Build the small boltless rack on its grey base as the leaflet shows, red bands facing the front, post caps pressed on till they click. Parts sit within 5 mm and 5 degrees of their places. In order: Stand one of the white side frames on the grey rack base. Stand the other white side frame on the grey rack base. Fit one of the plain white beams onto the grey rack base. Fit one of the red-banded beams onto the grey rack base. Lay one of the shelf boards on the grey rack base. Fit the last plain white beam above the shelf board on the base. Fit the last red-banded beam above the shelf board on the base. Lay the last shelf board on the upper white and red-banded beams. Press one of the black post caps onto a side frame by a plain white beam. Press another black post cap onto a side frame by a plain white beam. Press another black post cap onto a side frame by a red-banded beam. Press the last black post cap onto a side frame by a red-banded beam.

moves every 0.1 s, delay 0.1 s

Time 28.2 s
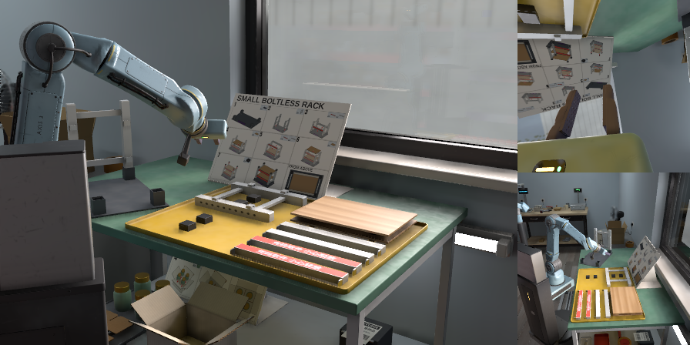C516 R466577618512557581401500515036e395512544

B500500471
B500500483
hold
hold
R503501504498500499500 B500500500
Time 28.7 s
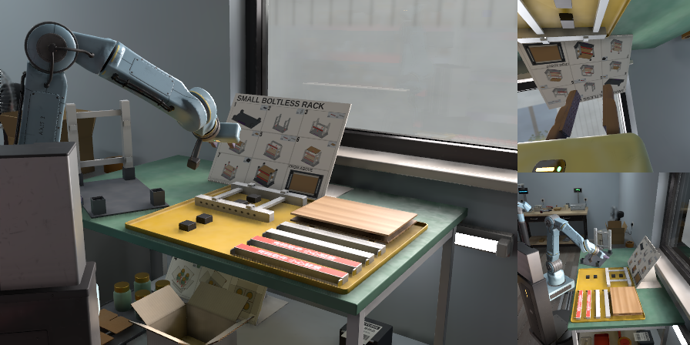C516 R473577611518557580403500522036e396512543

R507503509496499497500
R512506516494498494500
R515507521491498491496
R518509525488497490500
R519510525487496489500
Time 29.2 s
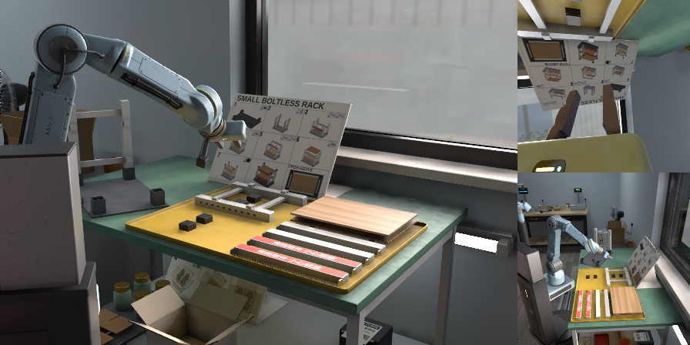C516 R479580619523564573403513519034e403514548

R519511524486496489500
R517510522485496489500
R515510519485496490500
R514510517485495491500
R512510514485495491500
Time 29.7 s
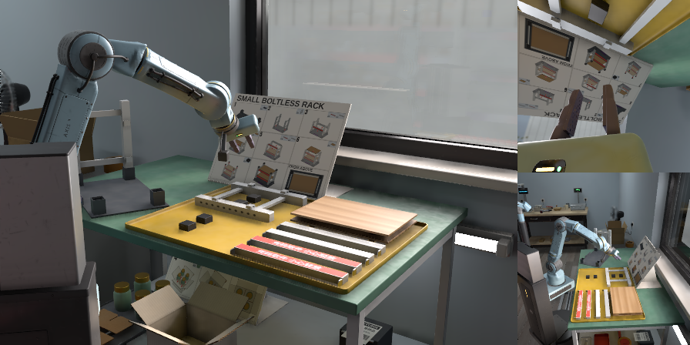C516 R489586631531577556406535504032e412518559

R510510512485495491500
R507509509485494492500
R505510507484494493500
R504510503484494493500
R502510502484493494500
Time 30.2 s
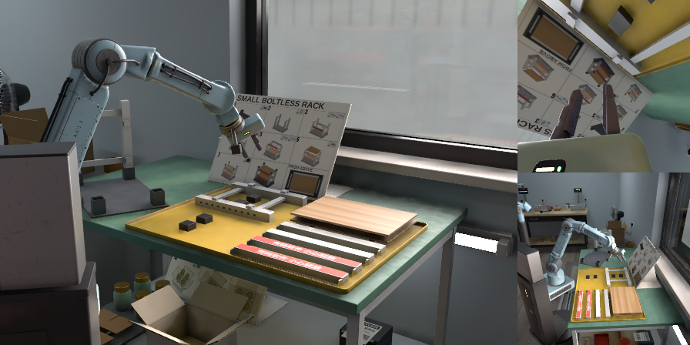C516 R493591637538585537414547482032e413522571

R501509499484493494500
R499510497483493495500
R496509494484493496500
R495509491484493496500
R493510488483493497500
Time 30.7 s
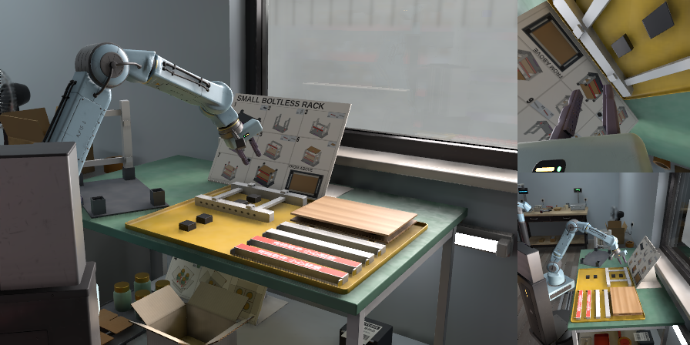C516 R493596635544589516423546456032e411524578

R491510487483493498500
R489509484483493498500
R487508482483493499500
R485508479483493499500
R483509476482493500500
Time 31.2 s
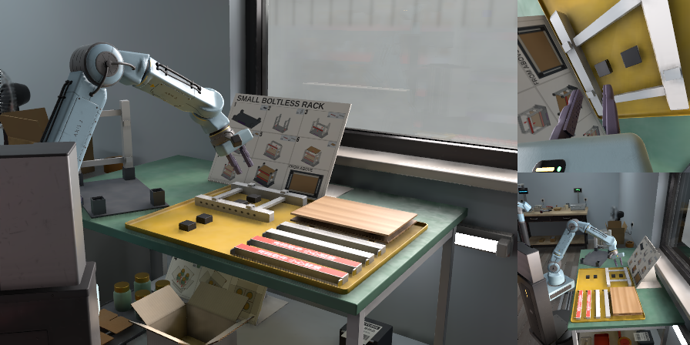C516 R487601626546588493432531433032e406524580

R481509474482494501500
R481509473483494501500
R482508474485495502500
R483508476487495502500
R488506483491497501500
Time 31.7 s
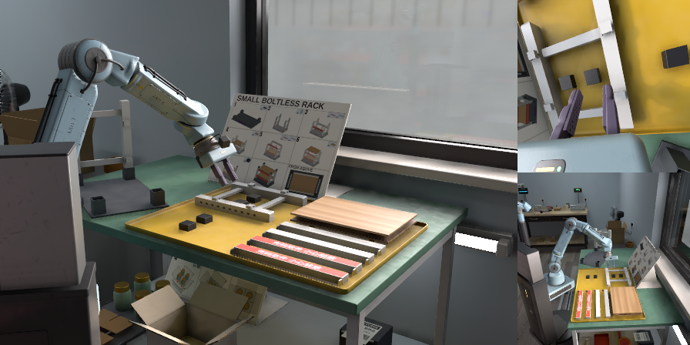C516 R477606612547584472440507420032e401522579

R492504490495498501500
R497503496
R499502498499500500500
R499500499
hold
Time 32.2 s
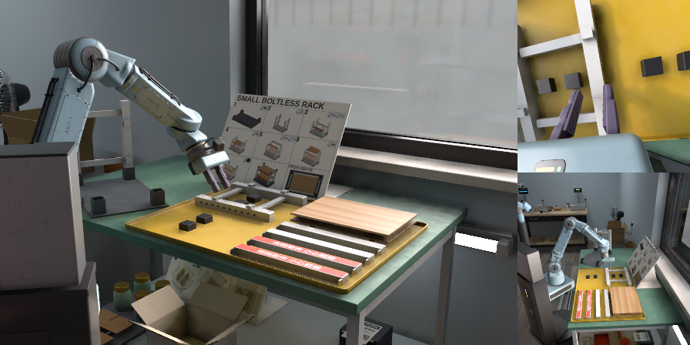C516 R474608608548582467442501418032e400522579

hold
hold
R502503499
R504507497500500501500
R506513495
R508516494
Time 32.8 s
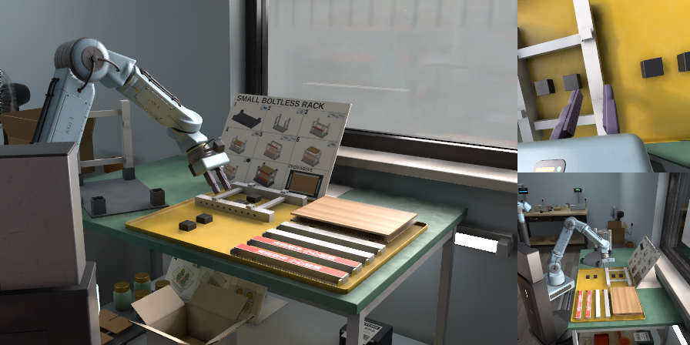C516 R475610607547582467442500418032e401522580

R509516494
R508515494
R507513494
R506511495
R505508497
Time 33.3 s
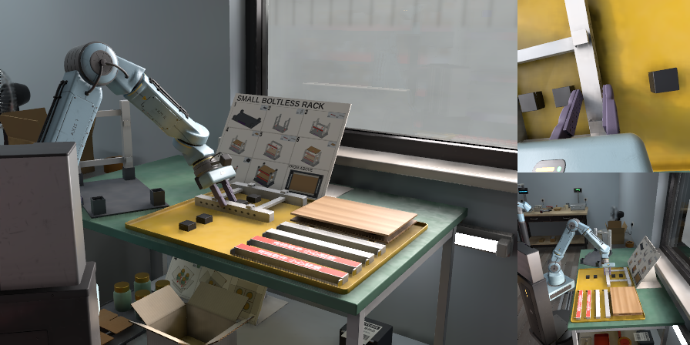C516 R480618604547582467442500418032e405525583

R503505498
hold
hold
R500500500500500500483
hold
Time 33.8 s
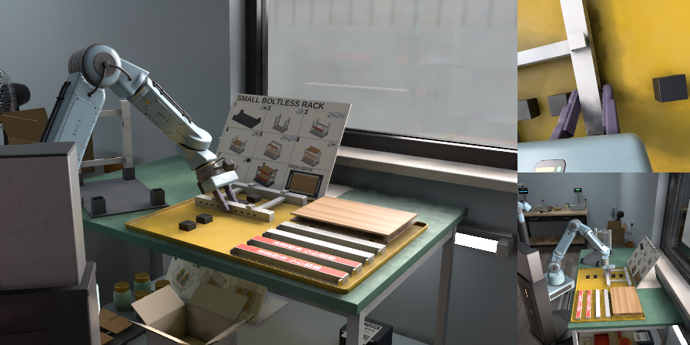C516 R481620603547582467442500418031e406526584

hold
hold
hold
hold
hold
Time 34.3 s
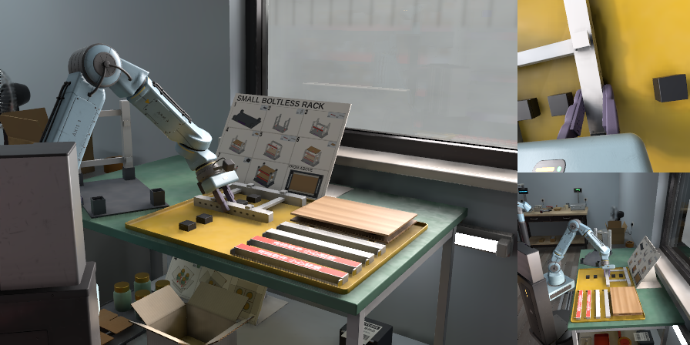C516 R481620603547582467442500418024e406526584

hold
R500497500
R500492500
R500483501500501500500
R499475502502502498500
R497472504504505496500
R495470506505508495500
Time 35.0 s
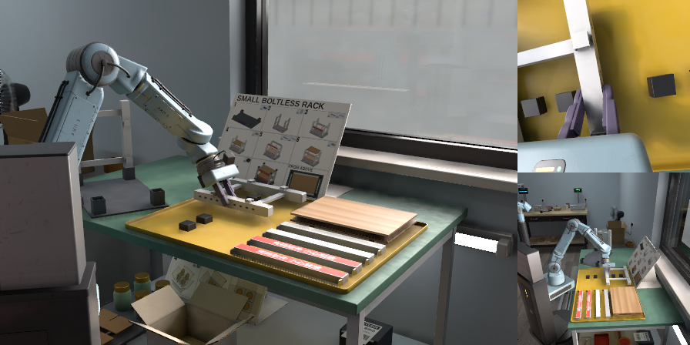C516 R480612603546582466440499420024e404523580

R492476509506512493500
R491483510507514492500
R490487510507515492500
R490488509507516491500
R490489508507516491500
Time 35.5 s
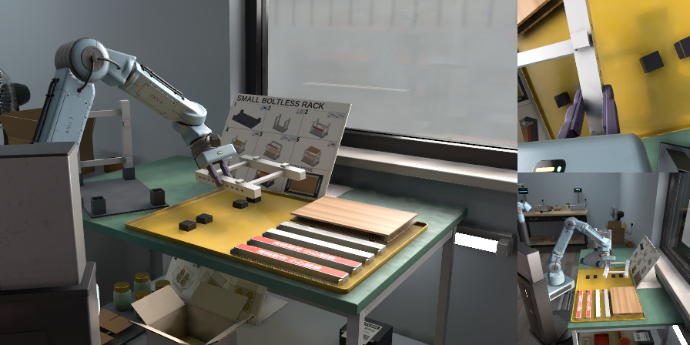C516 R476602608545581462422515439024e398522580

R490489509507516491500
R491488507507515491500
R490489507507515490500
R490489507506515490500
R491489507506516490500
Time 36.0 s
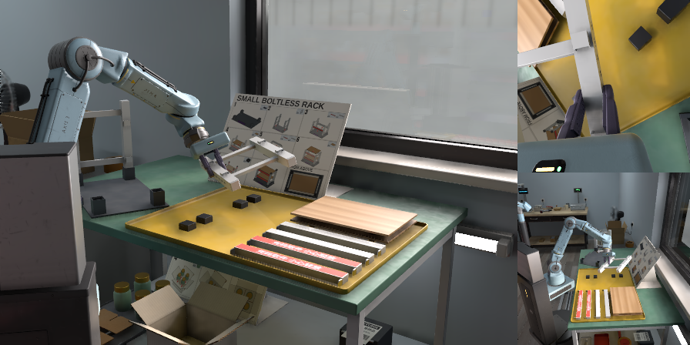C516 R470597612545579458411534468024e394522582

R491490506506516490500
R491490506506515490500
R491490505506514490500
R491491505506514490500
R491491505506515489500
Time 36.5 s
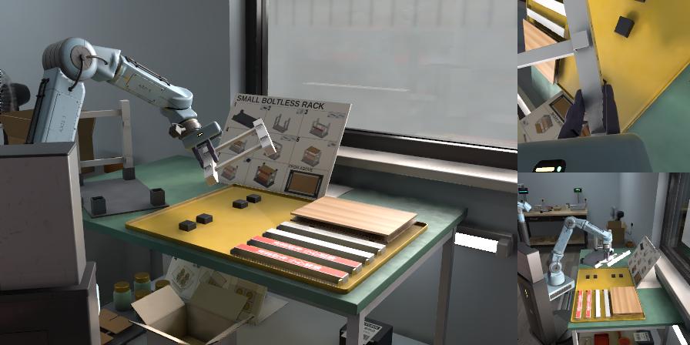C516 R465592615544577454414550501024e391522583

R491491505505515489500
R491490504505514489500
R492491504505514489500
R491491503505515489500
R491491504505514489500
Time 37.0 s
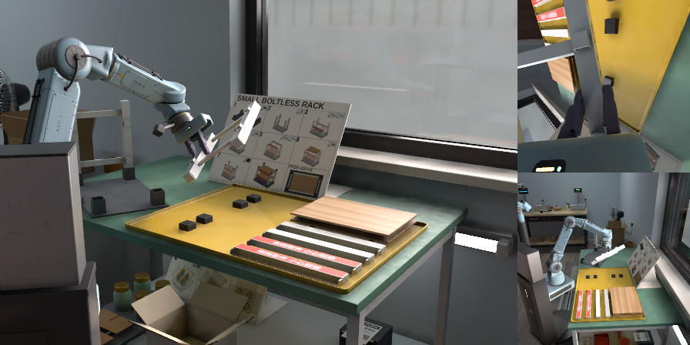C516 R460588617544575450429563532024e387523585

R492491503505514489500
R492492503505514489500
R491492503505514489500
R491491503504514488500
R492491503504514488500
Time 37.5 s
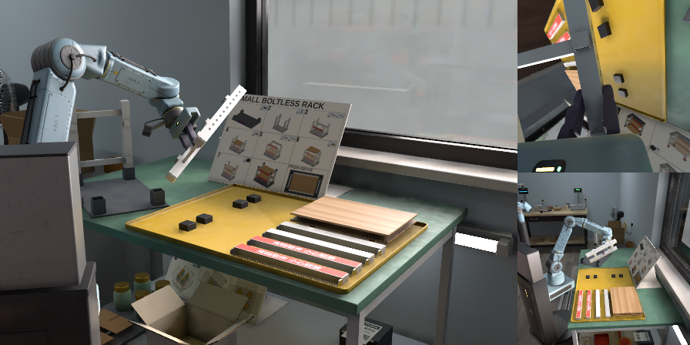C516 R455584618544572446456569557024e383523586

R491492502504514489500
R491492502504514489500
R492493502504514489500
R492493502504514488500
R491492501504513488500
